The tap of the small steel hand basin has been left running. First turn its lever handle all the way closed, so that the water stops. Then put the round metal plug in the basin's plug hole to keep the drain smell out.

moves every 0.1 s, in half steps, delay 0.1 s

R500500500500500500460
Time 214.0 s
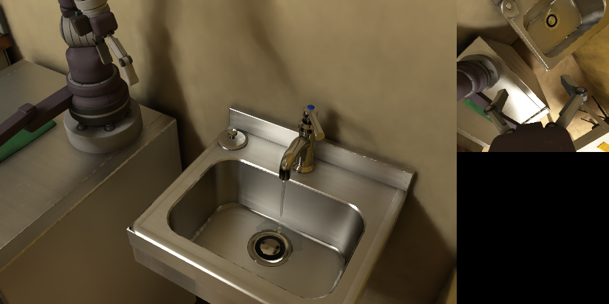C542 R456596408518598497555487418092e429555447

R515504499497496497460
R539508500492488493460
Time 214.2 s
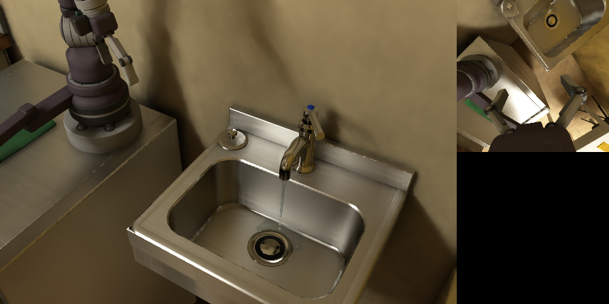C542 R457597408519598496556486418084e429555447

R572516497483476487460
R600522495472466483460
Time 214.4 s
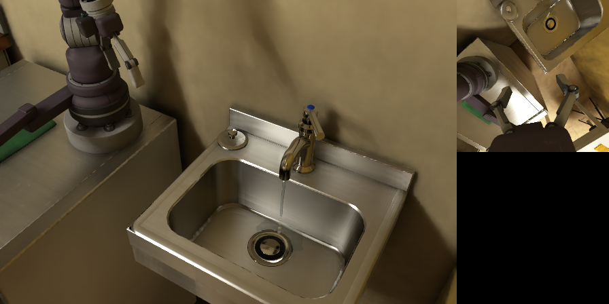C542 R461598408521598495559483421072e430555449

R622526495465460478500
R634528495462456477500
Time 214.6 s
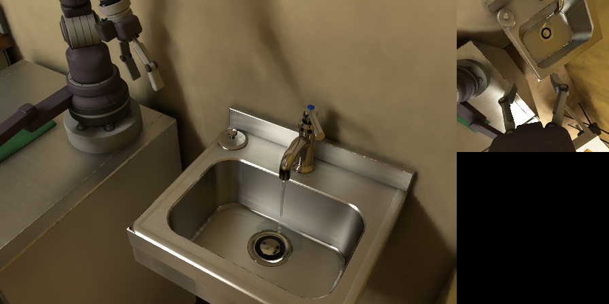C542 R470600407528596489566473430054e431555451

R641530496462452475500
R645530495462452475500
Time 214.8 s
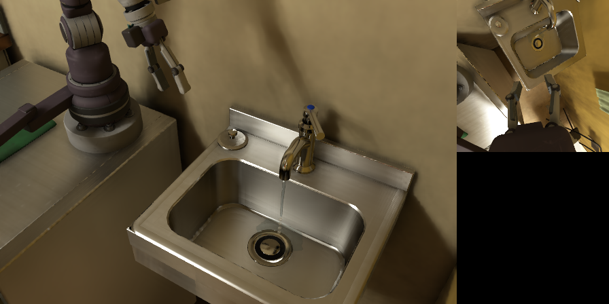C542 R484603407538591483573459446041e433555450

R647532496463452473500
R646530498461452472500
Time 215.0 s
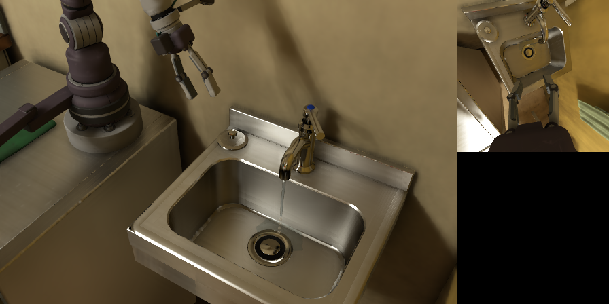C542 R493605407544588480576452457041e437557447

R646532498462452471500
R646532498461450472500
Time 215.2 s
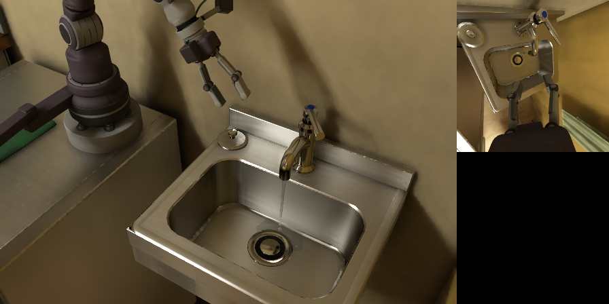C542 R505607407553582478577442473041e442559444

R640542493463452473500
R628552489465454474500
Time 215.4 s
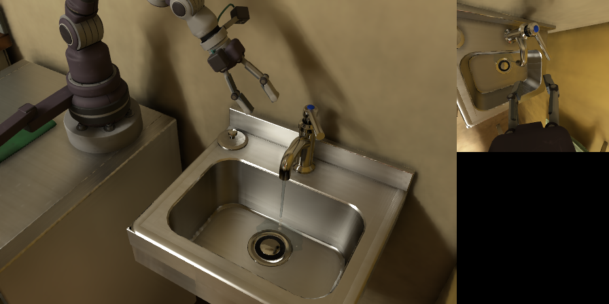C542 R519611406564574478574434494041e448563441

R608558486472462477500
R587558484479472481500
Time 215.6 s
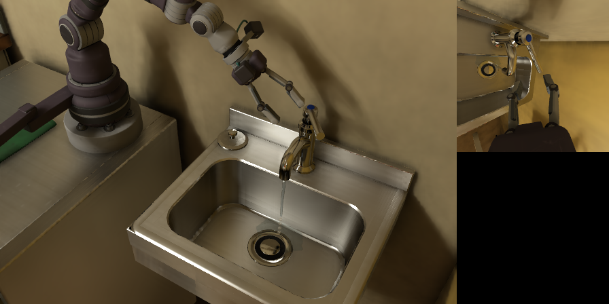C542 R528616405570568479570429507041e454568438

R566550484487482489500
R549540489
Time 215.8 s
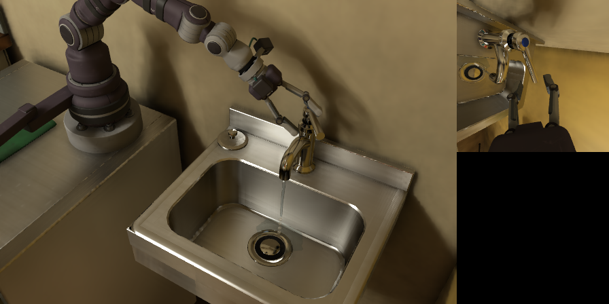C542 R532619404573565480568428512041e458574435

R531526492
R517516496
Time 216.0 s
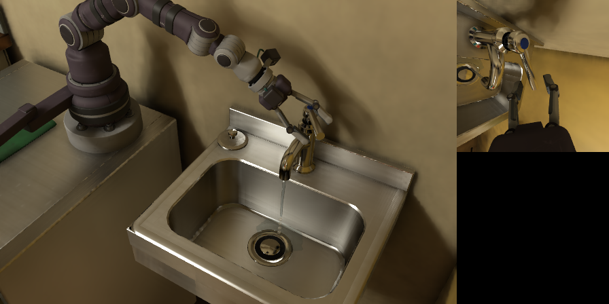C542 R536622403574564481567427514041e460578434

hold
R503502499
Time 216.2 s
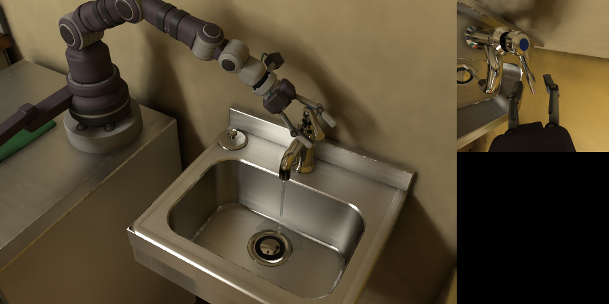C542 R536623403574564481567427514041e461579434

hold
hold
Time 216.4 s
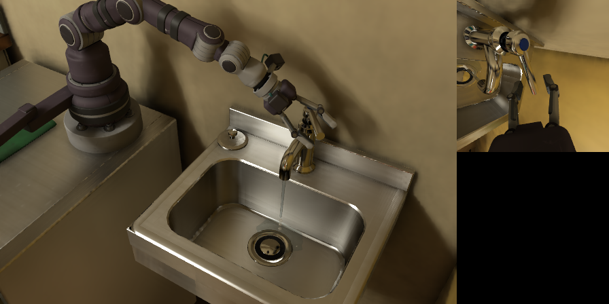C542 R536623403574564481567427514041e461579434

R502500501500500500486
R503500499500500500460
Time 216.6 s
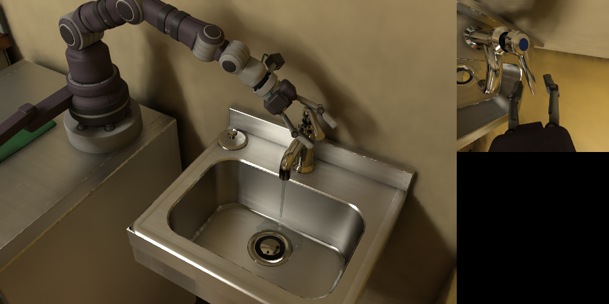C542 R536623403574564481567427514041e461579434

hold
hold
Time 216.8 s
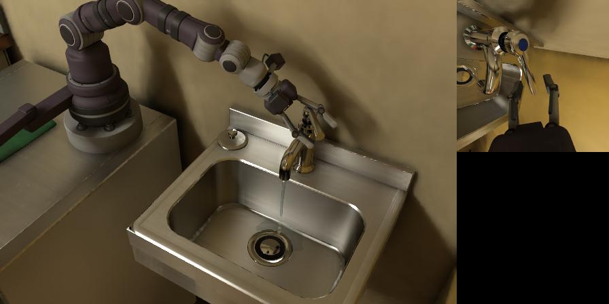C542 R536623403574564481567427514032e461579434

hold
hold
